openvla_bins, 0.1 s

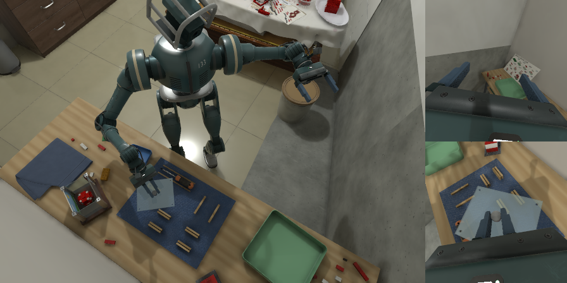R -259 229 1192, 43 83 35, -79 54 -30, 21. L 408 -178 999, 38 87 -32, -92 33 -20, 110. Base. Camera 1308, 1 -48 -88

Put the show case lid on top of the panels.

109 125 126 127 136 143 0 128 128 128 128 128 128 255 128 128 128
